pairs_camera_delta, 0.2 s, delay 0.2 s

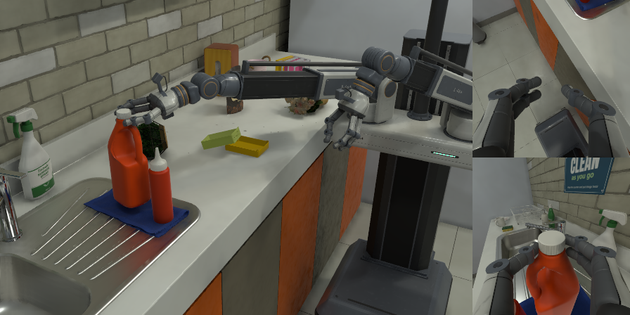R -290 -101 1273, -83 41 -39, -54 -38 75, 34, tips 0 -24 145, 12 24 146, -12 30 146. L 269 -45 1347, -45 88 15, -50 -39 78, 31, tips 0 25 146, 12 -23 147, -12 -23 147. Camera 766, 0 -89 -45

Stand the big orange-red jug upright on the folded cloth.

R: position x=-1 y=+4 z=+1 rotation rx=-0.5 ry=-0.4 rz=-0.2 grip=-15 thumb thumb_x=+0 thumb_y=+16 thumb_z=-5 index index_x=+0 index_y=-12 index_z=-4 middle middle_x=+0 middle_y=-14 middle_z=-3 | L: position x=+0 y=+0 z=+0 grip=-1 thumb thumb_x=+0 thumb_y=+0 thumb_z=+0 index index_x=+0 index_y=+0 index_z=+0 middle middle_x=+0 middle_y=+0 middle_z=+0
